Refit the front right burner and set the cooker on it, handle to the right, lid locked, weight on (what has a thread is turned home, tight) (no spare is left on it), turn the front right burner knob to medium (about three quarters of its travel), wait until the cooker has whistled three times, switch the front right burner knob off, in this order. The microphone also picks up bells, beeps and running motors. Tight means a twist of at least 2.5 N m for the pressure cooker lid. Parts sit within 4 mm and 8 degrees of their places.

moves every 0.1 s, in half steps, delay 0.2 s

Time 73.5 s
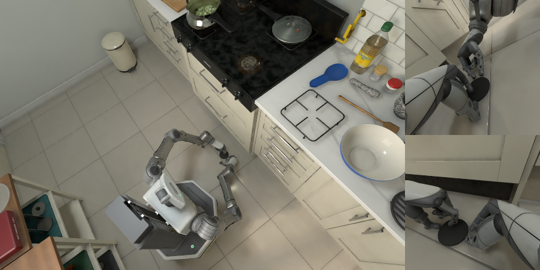C563 R495992428464582544576498565004t516536634i517565635m506547580r489543571e500939302 L482993444522597488414524545013t516470623i518429624m507453580r489456572e393892440

Rt500499501
hold
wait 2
R499506503496502506500
R499504503492502510500 L501500497
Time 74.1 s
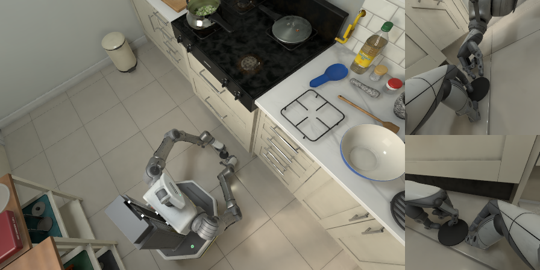C563 R495991428463582544576499566004t516536634i517565635m506547580r489543571e500939302 L482993444522597488414524545013t516470623i518429624m507453580r489456572e393892440

R499504503494500507500 L503500497
R498502501 L504500494
Rt500499500i500502500 L506500493
Ri500502501 L506500493t500500499
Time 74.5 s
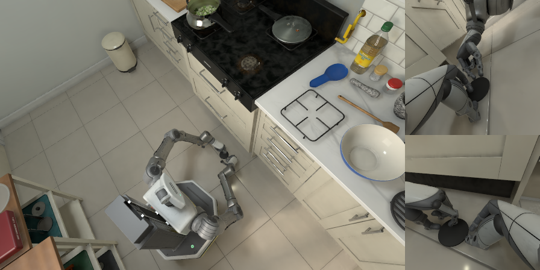C563 R495992428459582541576505565004t516535635i517564635m506547580r489543571e502937304 L483994444521597489414524545013t516470623i518429624m507453580r489456572e394892440

hold
Ri500503501
R498502501498500501500i499503501 Lt500498500
Lt501497500
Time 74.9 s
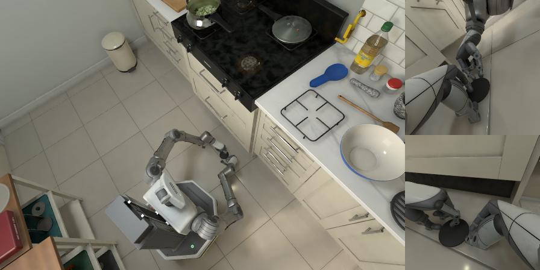C563 R495992428459582541576505565004t516535635i517564635m506547580r489543571e502937304 L483994443521597489414524545015t516472622i518429624m507453580r489456572e394892439

Ri499504501
Rt500501500 Lt501496500
hold
Ri499505501
L501498497t501496500
R497502499i499506501
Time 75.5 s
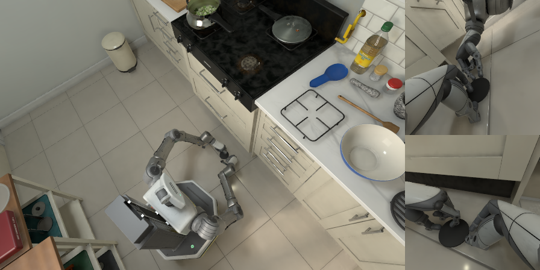C563 R495992428459582540576505565004t516536635i517564635m506547580r489543571e502937304 L483994443521597489414524545014t516471622i518429624m507453580r489456572e394892439

L503496497
L503492497
Ri499506501 L504490498t501495499
L504490498
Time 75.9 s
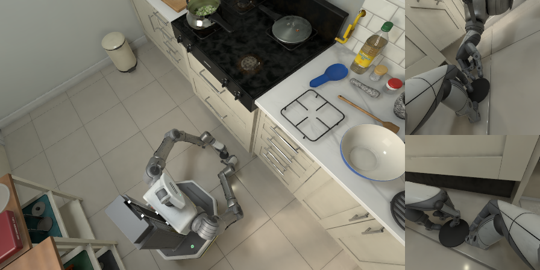C563 R495992428459582540576505565004t516536635i517565635m506547580r489543571e502937304 L483993443521597488414524545014t516471623i518429624m507453580r489456572e394892440

L504490498
L503486497
Ri499506501 L503484497t501494499
L504484498t501494498
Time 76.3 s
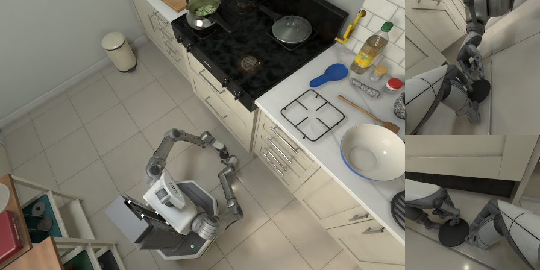C563 R495992428459582540576505565004t516536635i517565635m506547580r489543571e502937304 L483991443521597489414524545014t516471623i518429624m507453580r489456572e393890440

L505486496t501494498
L503490497t501494498
hold
hold
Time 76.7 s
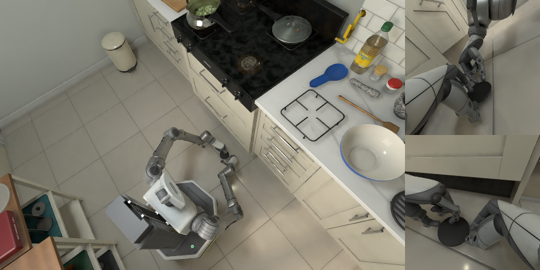C563 R495992428459582540576505565005t516536635i517566635m506547580r489543571e503937304 L484989443521597489414524545013t516470622i518429624m507453580r489456572e392888441

Lt501494499
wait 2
L505492496
Rt500499499i499506502 L505486496
L506482493
L507482492
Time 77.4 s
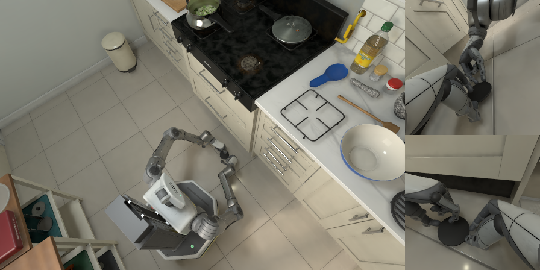C563 R495992428459582540576505565005t516536635i517566635m506547580r489543571e503937304 L484988442521597489414524545013t516470622i518429624m507453580r489456572e392887442

L509480491
Rt500501500 L510480489
L510480489
L510482489
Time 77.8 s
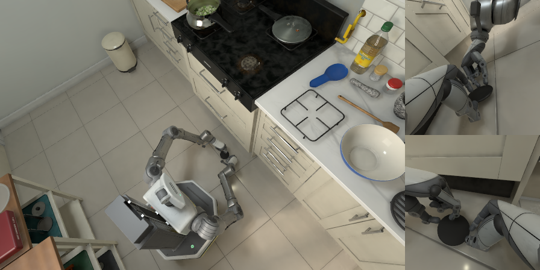C563 R495991428459582540576505565005t516535634i517566636m506547580r489543571e503937304 L485984441521597489414524545012t516470622i518429624m507453580r489456572e392884443

L509486491
L507492492
L504496494
Rt500500501 Lt501496500
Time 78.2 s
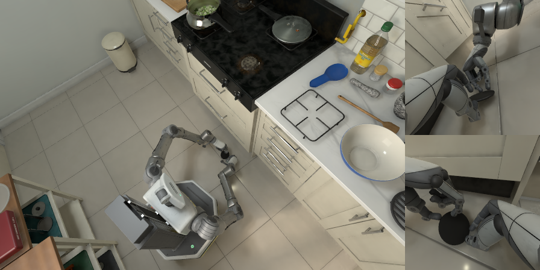C563 R495991428459582540576505565005t516536634i517566636m506547580r489543571e503937304 L486981440521597489414524545012t517469622i518429624m507453580r489456572e392882444

hold
L502500499t500500501
Lt500501501
Lt500501501
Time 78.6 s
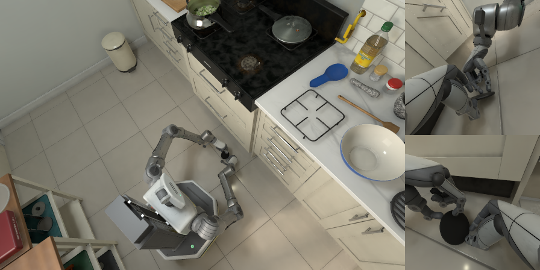C563 R495991428459582540576505565005t516535635i517566636m506547580r489543571e503937304 L487981439521597489414524545009t517466621i518429624m507453580r489456572e392882444

Lt500501501
Lt500501500
hold
Ri499506501
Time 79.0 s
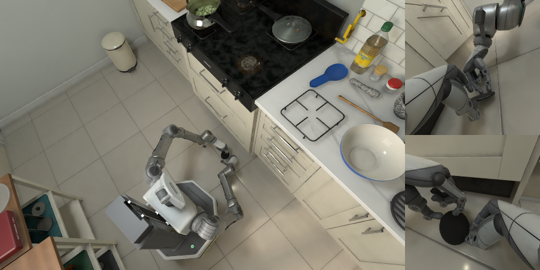C563 R495991428459582540576505565005t516535635i517566636m506547580r489543571e503937304 L487981439521597488414524545012t516469622i518429624m507453580r489456572e392882444

hold
R498502501503500503500 L502494495500504500500
R498502501507500506500 L503492492500510500500
R499502498509500509500t500500499 L505490491499514498500
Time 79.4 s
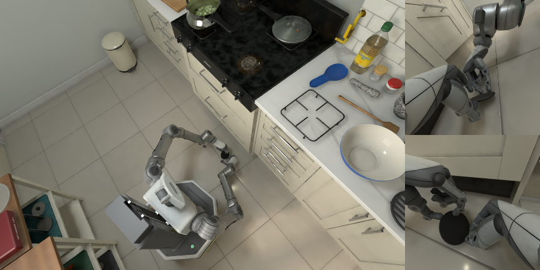C563 R495992428459581541576505565005t516535635i517566636m506547580r489543571e502937303 L487980439521597488415524546013t516470622i518429624m507453580r489456572e392882444

R499502498509500511500 L507488490498516496500
R500502500511500510500 L508486488499518498500
R500504500511500510500 L510486487499518498500
R499504498511500510500 L510488487499518498500
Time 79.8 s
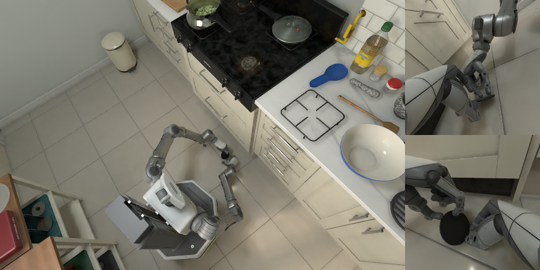C563 R495992428454576546575506565005t516535634i517567636m506547580r489543571e501939301 L488979437522597485420526554013t516470622i518429624m507453580r489456572e396880444

R499502498509500509500 L508490488499518498500t500500501
R498502501i499504500 L507490486497518499500
Ri499503500 L506490489497516499500
L507490490499514498500
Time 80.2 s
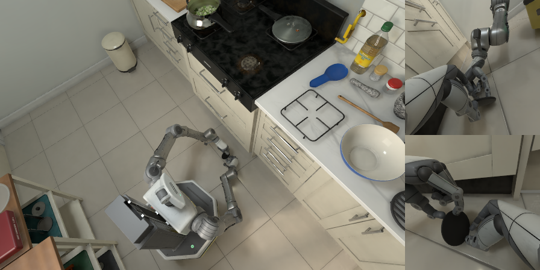C563 R496992428450570551575506566006t516535634i516567636m506547580r489543571e500940299 L490976434520596481430528565013t516470623i518429624m507453580r489456572e402879442

Ri499502501 L507494490499512498500t500500499
L504500494
L501506497
L499508498
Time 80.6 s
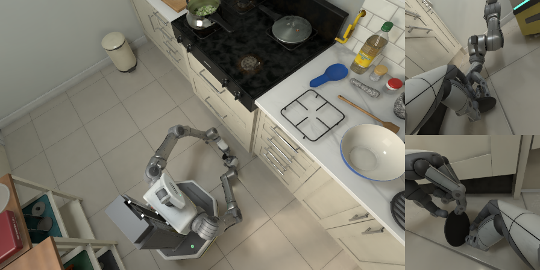C563 R496992428450570551575506566006t516535634i516567636m506547580r489543571e500940299 L491975432520596479436529571013t516470623i518429624m507453580r489456572e405879441

Ri499502500 L499508498
Ri499501500 L502504499
hold
Rt500502500i501496499 L500498500
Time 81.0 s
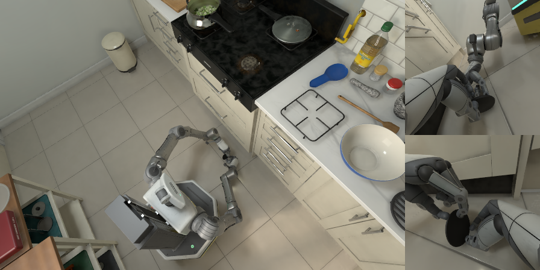C563 R496992428450570551575506566005t516535634i516567636m506547580r489543571e500940299 L491977432520596478435529571013t516470622i518429624m507453580r489456572e406881441

Rt500507498i501490497m500500497r500500497
Rt501512497i502486496
Rt500507498i501492498m500500497r500500497
Rt499494502i499508502m500500502r500500502
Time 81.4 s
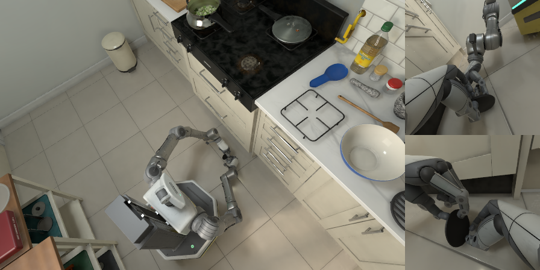C563 R495992428450570551575506566000t517540633i518560634m506547578r489544570e500940299 L491977432520596479435529571013t516470622i518429624m507453580r489456572e406881441

hold
Rt499493502
Ri499503501m500500501 L500504500
L502510499
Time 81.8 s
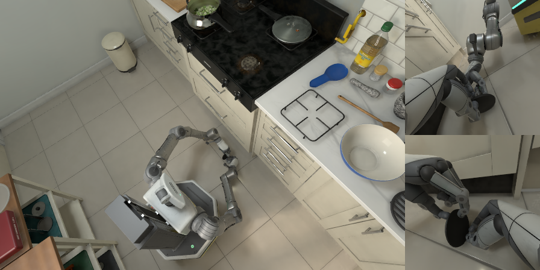C563 R495992428450570551575506566002t516537634i517564635m507547579r489543571e500940299 L491977432520596479435529571013t516470622i518429624m507453580r489456572e406881441

Ri499502501 L501514497
L501514497
L502512499
Ri499503501 L502510499t500498500i500503500
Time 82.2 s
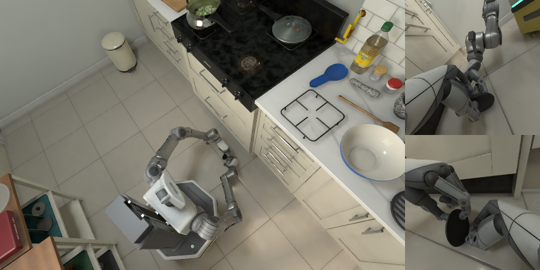C563 R495992428450570551575506566004t516535634i517564635m507547580r489544571e500940299 L491980432520596478435529571013t516470622i518429624m507453580r489456572e407884439

Lt501495500i500505500
Ri499504501 L498500501i500506500
L497500503t500499500i500506500
L497500503t500501500i501506500
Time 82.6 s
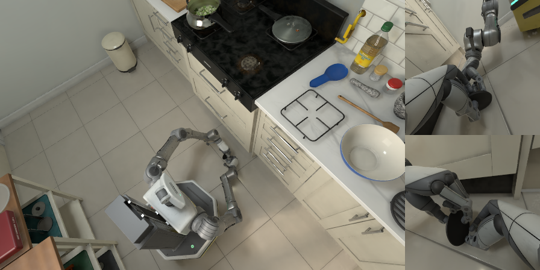C563 R495992428450570551575506566004t516535634i517564636m507547580r489544571e500940299 L492981432520596478435529571009t517468622i518432624m507453580r489456572e407885438

L497500503i501506500
Ri499505500 L497500503i501506500
Li501506500
L498498501t500498500i500502499
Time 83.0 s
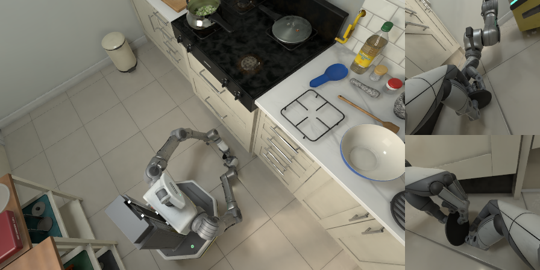C563 R495992428450570551575506566004t516535634i517564636m507547580r489544571e500940299 L491982433520596479435529571006t517468622i519439624m507453580r489456572e407886438

Ri499505501 Lt501493499i501505497m500500498r500500498
Lt501488496i501509494m500500496r500500497
Lt501484494i502513492r500500497
Lt501486495m500500497r500500497
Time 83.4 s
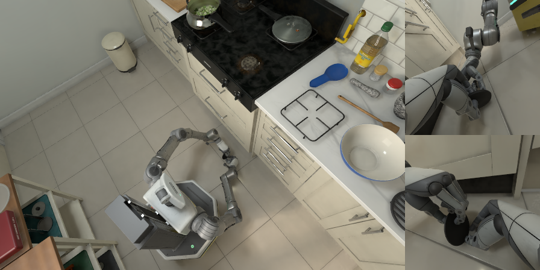C563 R495992428449570551575506566005t516535634i517565635m507548580r489544571e500940299 L491982433520596479435529571000t517465622i520445622m507453579r489456571e407886438

Ri499505502 Lt501486495i502511494m500500497r500500497
Lt501486495m500500497r500500497
Lt501486496m500500497r500500497
Lt501486495m500500497r500499497
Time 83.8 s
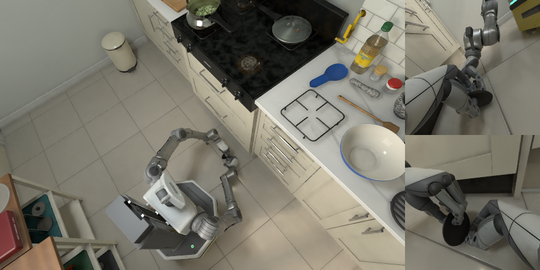C563 R495992428450570551575506566005t516535634i517565636m507547580r489544571e500940299 L491982433520596479435529571000t517463621i520446622m507453574r489456566e407886438

L498496501t501486495m500500497r500499497
L495486504t501486495m500500497r500499497
L494474505t501486495m500500497
L493470508t501486495m500499498r500499498e494472511
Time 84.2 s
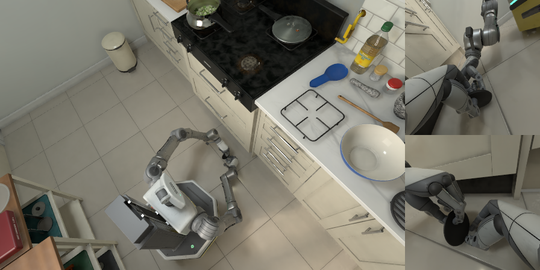C563 R495992428450570551575506566005t516535634i517565636m507547580r489544571e500940299 L490981433520596479435529571000t517463622i520446622m507453570r489455562e406885439

Re505498502 L493470508t501486495m500499498
L493470508t501486495r499498499
L494474505t501486495
R500500500 L495484504t501486495
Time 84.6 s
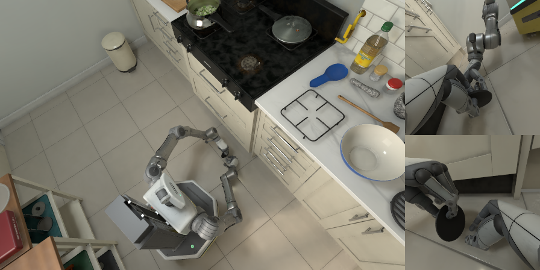C563 R495992428450570551575506566005t516535634i517565636m507547580r489544571e501939299 L489976435520596479435529571000t517463622i520446622m507452568r489454560e404879442

Lt501486495
Ri499506500 Lt501486495
Lt501486495
Lt501486495
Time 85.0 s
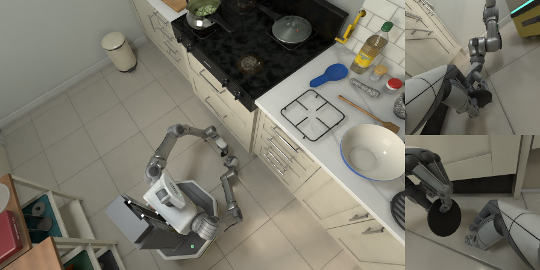C563 R495992428450570551575506566005t516535634i517566636m507547580r489544571e501939299 L488973435520596479435529571000t517463622i520446622m507452567r488453560e403877443

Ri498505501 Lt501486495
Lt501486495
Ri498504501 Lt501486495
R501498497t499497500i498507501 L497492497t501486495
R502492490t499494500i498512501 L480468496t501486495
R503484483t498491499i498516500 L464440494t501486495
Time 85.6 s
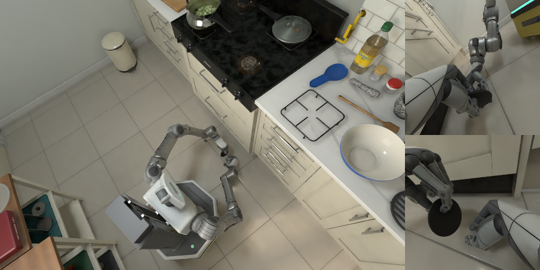C563 R495992428449570551575506566007t516534634i516567635m507548580r489544571e501939299 L488973435520596479435529571000t517463622i520446622m507452567r488453560e403877443

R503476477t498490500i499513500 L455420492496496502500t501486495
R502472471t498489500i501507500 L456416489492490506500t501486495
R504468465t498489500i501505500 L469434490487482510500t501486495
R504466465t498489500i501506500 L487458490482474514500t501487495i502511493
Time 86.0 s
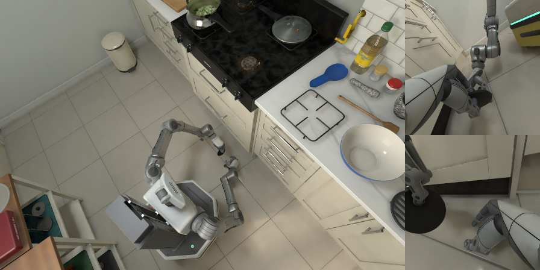C563 R496988423450570551575506566027t514523634i515584636m507547580r489544571e504940293 L479958434519596477432529567000t518461621i520448621m507452567r488453560e391863448

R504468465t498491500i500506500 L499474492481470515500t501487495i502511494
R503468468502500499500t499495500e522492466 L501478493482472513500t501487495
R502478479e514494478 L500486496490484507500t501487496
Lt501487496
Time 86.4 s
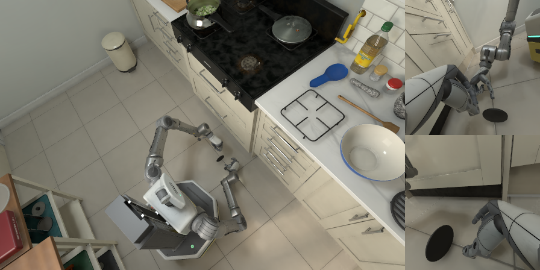C563 R497980415450570551575505566042t512511634i516591636m507547580r489544571e508939285 L478951431515593467416529546000t518459621i521449621m507452567r488453560e386857450

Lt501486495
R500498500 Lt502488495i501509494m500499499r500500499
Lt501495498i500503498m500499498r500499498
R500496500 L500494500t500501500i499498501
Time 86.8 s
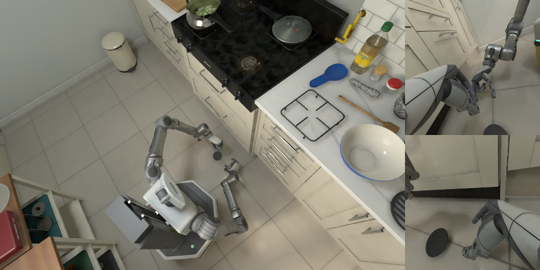C563 R497980414450570551575505566042t512511634i516591636m507547580r489544571e509938284 L478950431515593467416529546000t518458621i522448622m507451567r488453559e385857450

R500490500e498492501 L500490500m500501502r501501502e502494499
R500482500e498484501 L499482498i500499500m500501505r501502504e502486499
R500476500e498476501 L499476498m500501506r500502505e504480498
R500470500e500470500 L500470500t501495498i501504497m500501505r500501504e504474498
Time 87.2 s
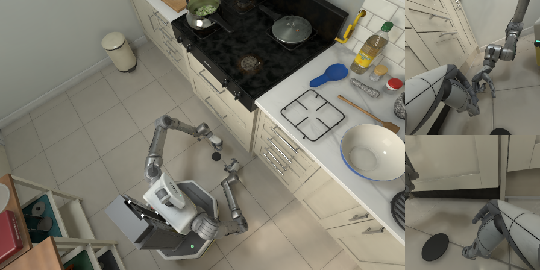C563 R497978414450570551575505566042t512511634i516591636m507547580r489544571e509937284 L478948431515593467416529546000t518460622i520446623m507452568r489454561e385855450

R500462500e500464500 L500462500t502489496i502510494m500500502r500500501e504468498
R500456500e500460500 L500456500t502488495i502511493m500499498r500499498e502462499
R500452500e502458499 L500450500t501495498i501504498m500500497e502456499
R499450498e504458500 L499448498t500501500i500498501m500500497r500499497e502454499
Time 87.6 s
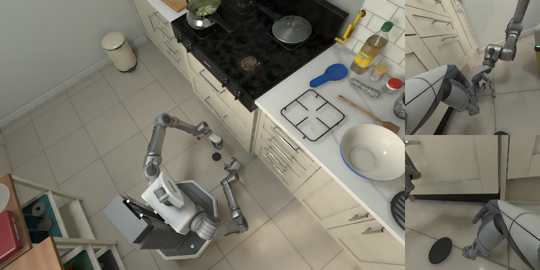C563 R497969414450570551575505566042t512511634i516591636m507547580r489544571e509929284 L478939431515593467416529546000t518458621i520447621m507452571r489454563e385847450

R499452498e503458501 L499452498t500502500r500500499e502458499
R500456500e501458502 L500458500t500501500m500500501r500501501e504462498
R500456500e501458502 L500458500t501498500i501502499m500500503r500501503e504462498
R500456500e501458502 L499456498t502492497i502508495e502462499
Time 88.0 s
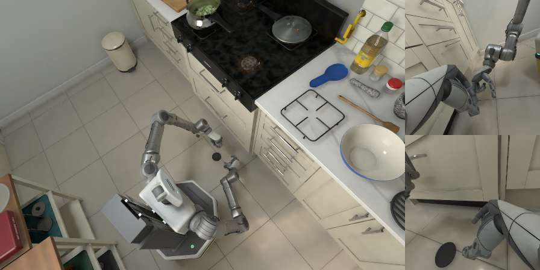C563 R497960414450570551575505566042t512511634i516591636m507547580r489544571e510920284 L478931431515593467416529546000t518460621i520445622m507452569r489454561e385837450

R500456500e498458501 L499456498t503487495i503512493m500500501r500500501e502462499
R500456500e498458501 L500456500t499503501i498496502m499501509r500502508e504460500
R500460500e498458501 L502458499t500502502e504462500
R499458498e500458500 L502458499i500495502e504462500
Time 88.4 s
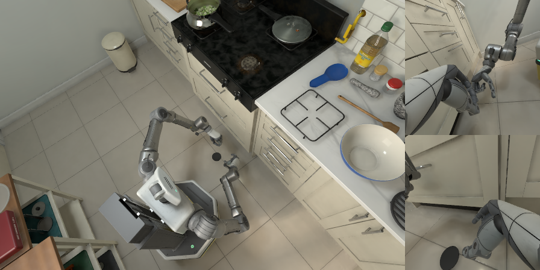C563 R497950415450570551575505566042t512511634i516591636m507547580r489544571e510911284 L478921431515593467416529546000t518459621i520447621m507453573r489455565e385828450

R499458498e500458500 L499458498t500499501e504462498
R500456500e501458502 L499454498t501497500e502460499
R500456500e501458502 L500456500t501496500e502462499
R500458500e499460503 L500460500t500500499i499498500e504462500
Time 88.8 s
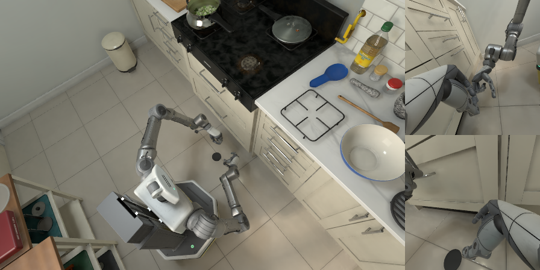C563 R497940415450570551575505566042t512511634i516591636m507547580r489544571e510902284 L478911431515593467416529546000t518458622i520442624m506453580r489457571e385819450

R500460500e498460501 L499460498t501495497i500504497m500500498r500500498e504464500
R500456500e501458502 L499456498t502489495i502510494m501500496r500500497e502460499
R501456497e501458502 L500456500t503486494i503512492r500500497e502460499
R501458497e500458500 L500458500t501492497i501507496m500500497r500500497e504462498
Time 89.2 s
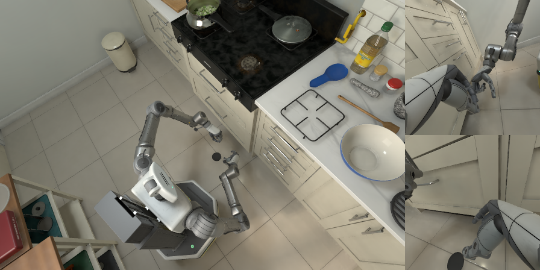C563 R497932415450570551575505566042t512511634i516591636m507547580r489544571e510893284 L478903431515593467416529546000t519455621i520443622m507453578r489457569e385810450

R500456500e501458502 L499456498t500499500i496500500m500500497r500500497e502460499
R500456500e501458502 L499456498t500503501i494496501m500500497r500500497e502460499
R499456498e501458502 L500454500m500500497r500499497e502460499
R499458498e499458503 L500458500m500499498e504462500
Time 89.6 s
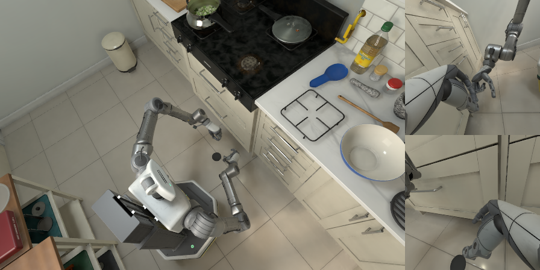C563 R497923415450570551575505566042t512511634i516591636m507547580r489544571e510884284 L478894431515593468416529546000t519455621i520442622m507453574r489457566e385801450

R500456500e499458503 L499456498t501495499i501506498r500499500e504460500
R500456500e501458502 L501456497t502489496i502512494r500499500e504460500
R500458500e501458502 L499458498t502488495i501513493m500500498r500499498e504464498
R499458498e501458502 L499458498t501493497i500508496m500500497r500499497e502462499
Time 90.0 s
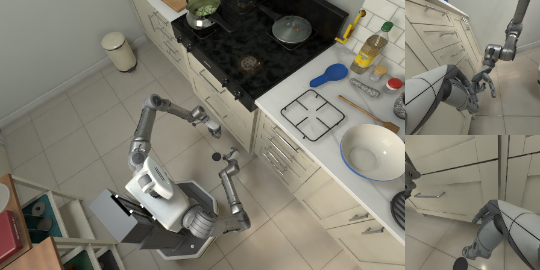C563 R497914414450570551575505566042t512511634i516591636m507547580r489544571e510874284 L478885431515593467416529546000t519454621i521443622m507452572r489455564e385792450

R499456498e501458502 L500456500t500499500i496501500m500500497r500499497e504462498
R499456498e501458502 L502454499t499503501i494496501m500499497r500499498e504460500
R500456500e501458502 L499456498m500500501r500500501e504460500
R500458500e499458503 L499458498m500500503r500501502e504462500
